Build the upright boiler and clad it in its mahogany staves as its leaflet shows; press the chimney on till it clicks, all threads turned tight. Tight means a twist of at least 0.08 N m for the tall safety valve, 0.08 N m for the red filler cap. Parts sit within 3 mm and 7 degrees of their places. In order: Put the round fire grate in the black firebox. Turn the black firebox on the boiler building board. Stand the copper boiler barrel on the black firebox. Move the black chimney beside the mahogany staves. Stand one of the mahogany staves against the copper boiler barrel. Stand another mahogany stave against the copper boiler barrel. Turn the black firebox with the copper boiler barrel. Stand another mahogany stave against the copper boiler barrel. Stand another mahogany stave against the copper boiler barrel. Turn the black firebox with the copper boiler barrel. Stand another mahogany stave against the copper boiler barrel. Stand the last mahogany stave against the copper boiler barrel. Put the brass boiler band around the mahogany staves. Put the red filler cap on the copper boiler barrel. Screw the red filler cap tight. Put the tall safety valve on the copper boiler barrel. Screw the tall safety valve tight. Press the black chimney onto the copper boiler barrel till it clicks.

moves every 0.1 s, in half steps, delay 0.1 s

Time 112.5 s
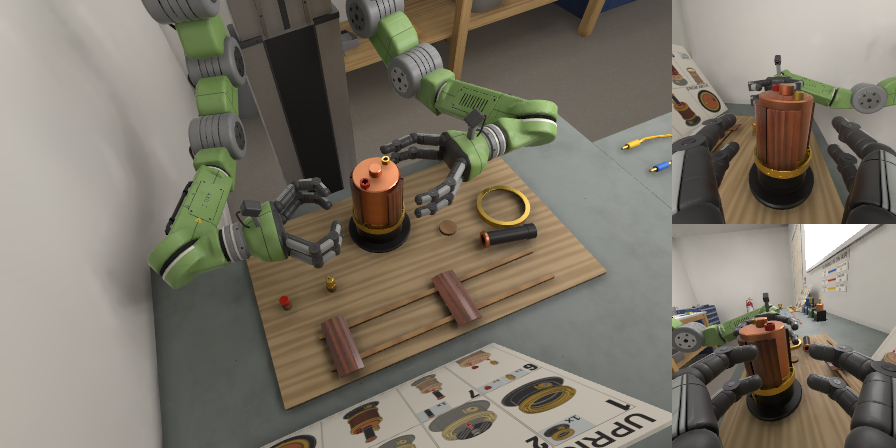C554 R484622339596508526525511404049t518467631i518532631m482532632r482468632e421626400 L514626360408506461461497592113t518564647i518435647m482435647r482565647e528632447

R499516439525546560500 L505506515517486464500t500504500
R503520439526548562500 L501508513519484463500t500501500
R503522439526548562500 L497510512519484463500
R504520437526548562500 L493510508517484468500
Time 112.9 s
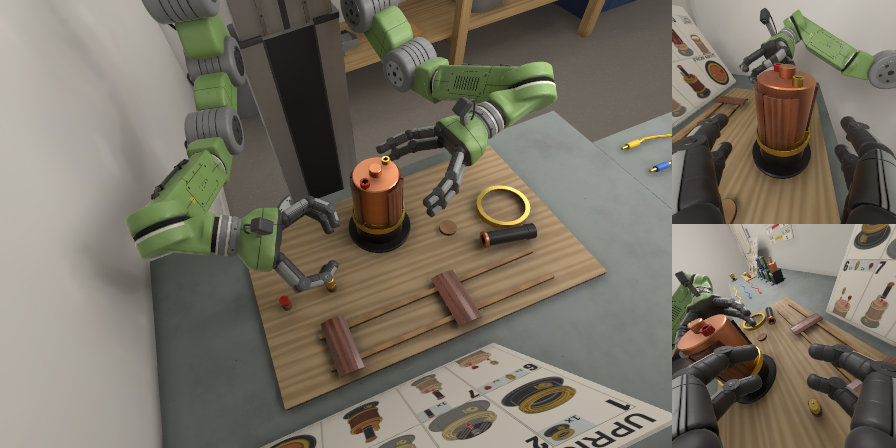C554 R484626326589545503487532406049t518467631i518532631m482532632r482468632e423621398 L515628362417533455452497587126t518571647i518429647m482429647r482571647e525630451

R504522437526548564500 L490514504512484475500
R507522436526548564500e551448443 L486518503509484482500e489500511
R508522437526548564500e561440434 L483520500505482487500e490500509
R509524435526548564500 L477522497503482493500
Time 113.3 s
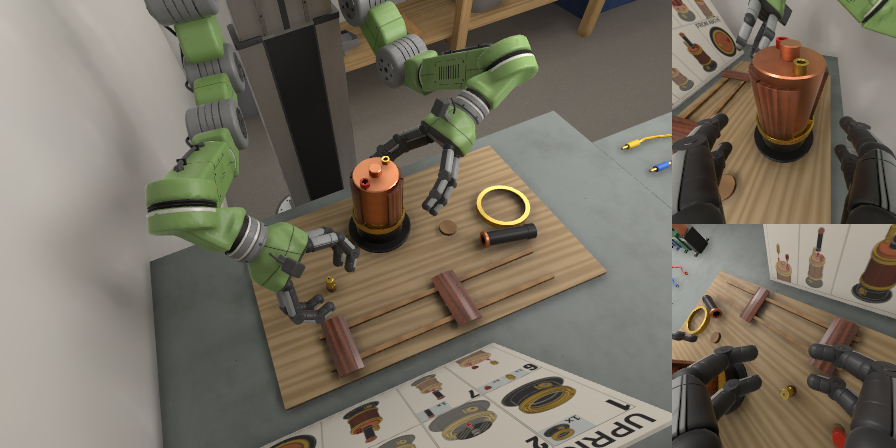C554 R484632312561579490444534424049t518467631i518532631m482532632r482468632e430611388 L514632363430552451441499581125t518570647i518429647m482429647r482571647e521630455

R508522437525546562500 L476524495499482497500
R508520443521542556500 L477524493497484501500
R506516453517536548500 L478520491496486505500
R505512467511526537500 L477518493494488504500
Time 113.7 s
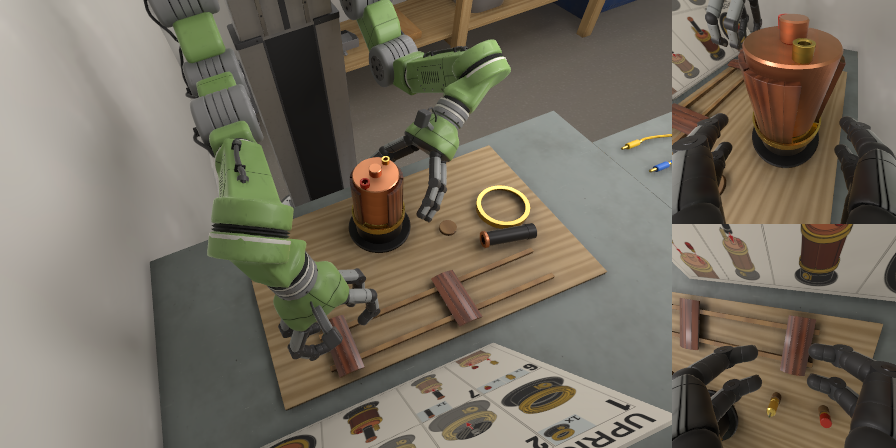C554 R484638297516599496411512455049t518467631i518532631m482532632r482468632e448589368 L509637361439554442431500572125t518570647i518429647m482429647r482571647e516634462

R502506479507516525500 L480518492494488504500
R499502491503508514500 L480518492496488505500
L482514491496490505500
L486510492497492503500
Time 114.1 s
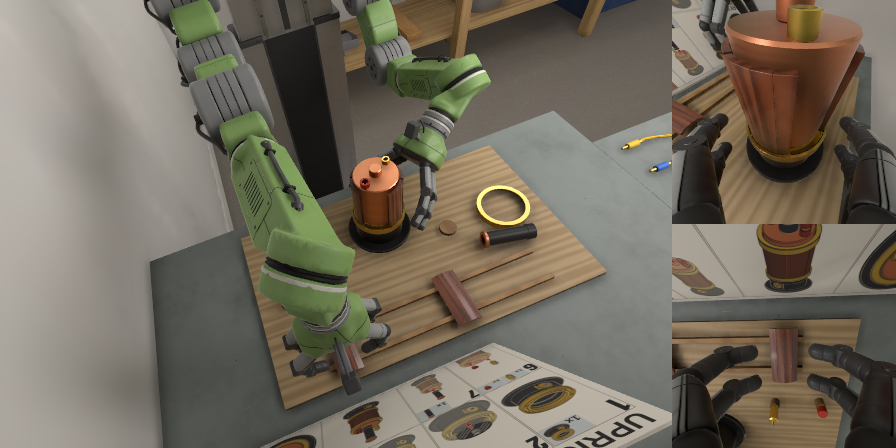C554 R484640293500600502406500465049t518467631i518532631m482532632r482468632e452581363 L505641358443550435425499566125t518570647i518429647m482429647r482571647e514636467

L490510494497494503500
Re500514500 L491506494497496503500e499502504
L493506497497496501500
L494504498497496501500
